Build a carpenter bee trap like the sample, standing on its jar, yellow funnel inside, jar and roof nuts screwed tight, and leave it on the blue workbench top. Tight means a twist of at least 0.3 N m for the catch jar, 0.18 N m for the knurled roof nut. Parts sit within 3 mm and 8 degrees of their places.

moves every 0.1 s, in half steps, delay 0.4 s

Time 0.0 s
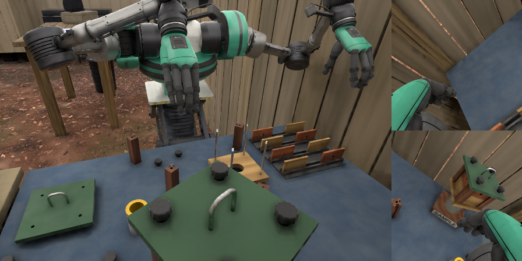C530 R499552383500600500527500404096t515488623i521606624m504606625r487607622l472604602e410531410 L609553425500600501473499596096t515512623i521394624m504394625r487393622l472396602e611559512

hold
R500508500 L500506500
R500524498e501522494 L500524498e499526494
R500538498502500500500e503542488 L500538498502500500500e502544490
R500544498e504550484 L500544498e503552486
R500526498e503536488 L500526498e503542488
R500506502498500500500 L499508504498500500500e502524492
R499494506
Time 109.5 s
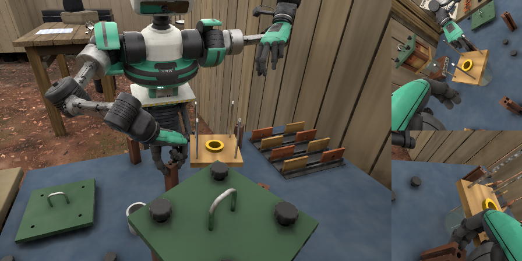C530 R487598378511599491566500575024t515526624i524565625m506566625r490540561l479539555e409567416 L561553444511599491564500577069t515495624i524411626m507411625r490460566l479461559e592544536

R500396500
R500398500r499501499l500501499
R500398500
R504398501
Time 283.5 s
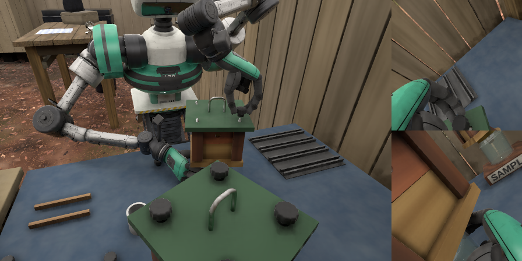C530 R515611394597520514514500401079t515498625i524592626m506591625r490540559l479540554e383595429 L530559382500600500403500477019t515469624i524435625m506435625r490457556l478458551e547505450

Rr499501499l500501499 L500510500
L499508502
L499508502
L500508500
hold
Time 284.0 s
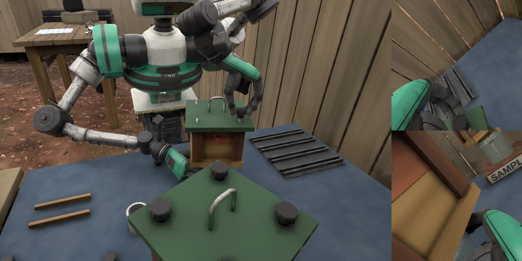C530 R515611394597520514514500401079t515498625i524592626m506591625r491541557l479541552e383595429 L530560382500600500403500477019t515469624i524435625m506435625r490457556l478458551e547506450

hold
hold
hold
hold
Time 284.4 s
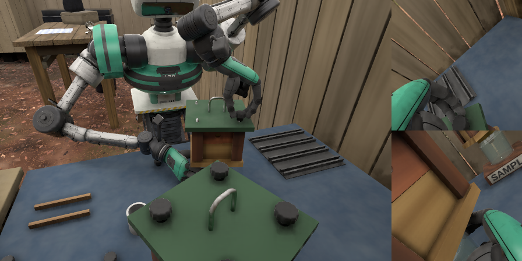C530 R515611394597520514514500401079t515498625i524592626m506591625r490542556l478542551e383595429 L530562382500600500403500477019t515469624i524435625m506436625r490457556l478458551e548506450

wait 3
L499500502500526500500t499485496i498506499m500510496
L501500503500556500500t499484496i498507499
L501500503500584500500t499484495
L501500503500602500500i499507498e571486558
L501500503500612500500
L501500503498614499500e589514568
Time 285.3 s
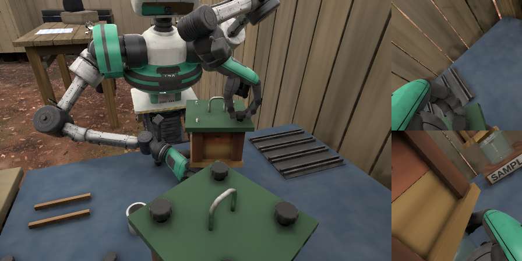C530 R515611394597520514514500401079t515498625i524592626m506591625r490542556l478542551e383595429 L530562382500600500401500484019t515469624i524435625m506436625r490457556l478458551e549506451

L503500503497614501500
L503500503499614502500e585546562
L503500503500612500500
L501500503498610499500
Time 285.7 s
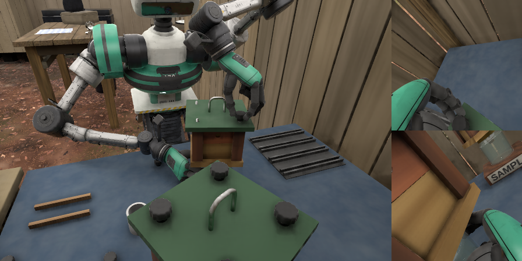C530 R515611394597520514514500401079t515498625i524592626m506591625r490542556l478542551e383595429 L530562382500600501415500552019t515469625i523435625m506436625r490457556l478458551e563504461

L502500501497608501500e543556523
R500500500 L503500499499606502500e531564502
L503500499499606502500e520582473
L504500499499606502500
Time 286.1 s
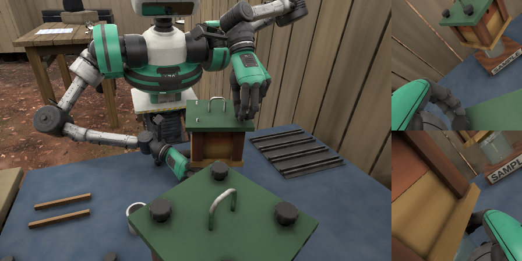C530 R515611394597520514514500401079t515498625i524592626m506591625r490542556l478542551e383595429 L530562383500600501481499598019t515469624i523435625m506436625r490457556l478458551e580512473

L504500499499608502500
L501500498500612500500
L501500498500614500500
L501500498500616500500e426502414
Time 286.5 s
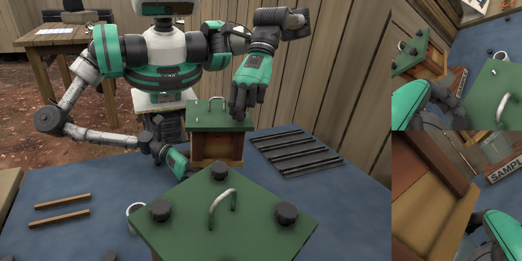C530 R515611394597520514514500401079t515498625i524592626m506591625r490542556l478542551e383595429 L530562383501600501557499582019t515469624i523435625m506436625r490457556l478458551e587527473

L499500497500602500500
L498500499501580498500e427488440
L500500500501552498500
hold
